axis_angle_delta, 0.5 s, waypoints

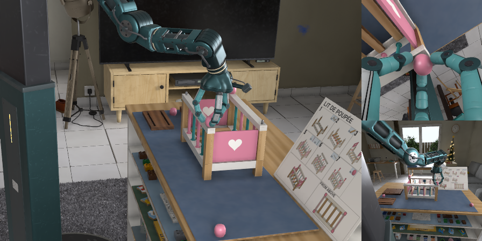R 256 -489 208, -17 -1 -99, -98 -4 17, 31, tips 0 -25 152, 21 12 151, -19 11 151. Base. Camera -783 -1602 795, 59 72 -36, 78 -63 4

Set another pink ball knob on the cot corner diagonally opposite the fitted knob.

position: -0.1 -0.1 0.1; rotation: 0.00 0.00 1.00 64.6; gripper: 3.4; thumb: 0.0 0.0 0.0; index: 0.0 0.1 0.0; middle: -0.3 0.1 0.1
base: 0.0 0.0 0.0
